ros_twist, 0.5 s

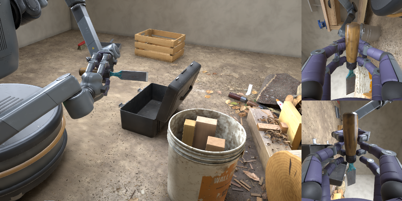R 399 250 397, -18 98 0, 0 0 100, 51, tips 22 -37 176, 22 33 176, -22 33 176, -22 -35 176. L 376 261 395, 23 -97 -1, -2 0 -100, 28, tips 22 24 174, 22 -23 174, -22 -23 173, -22 23 173. Camera 871 -640 814, -24 85 -47, 95 30 4

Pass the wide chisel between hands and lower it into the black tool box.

right_twist: {linear: {x: 0.007, y: -0.040, z: 0.000}, angular: {x: 0.00, y: 0.00, z: 0.00}}
right_gripper: {position: 0.052}
right_thumb: {thumb_x: 0.000, thumb_y: 0.003, thumb_z: 0.000}
right_index: {index_x: 0.000, index_y: 0.000, index_z: 0.000}
right_middle: {middle_x: 0.000, middle_y: 0.000, middle_z: 0.000}
right_ring: {ring_x: 0.000, ring_y: 0.004, ring_z: 0.000}
left_twist: {linear: {x: -0.006, y: 0.051, z: -0.002}, angular: {x: 0.02, y: -0.03, z: -0.03}}
left_gripper: {position: 0.013}
left_thumb: {thumb_x: 0.000, thumb_y: 0.000, thumb_z: 0.000}
left_index: {index_x: 0.000, index_y: 0.000, index_z: 0.000}
left_middle: {middle_x: 0.000, middle_y: 0.000, middle_z: 0.000}
left_ring: {ring_x: 0.000, ring_y: 0.000, ring_z: 0.000}
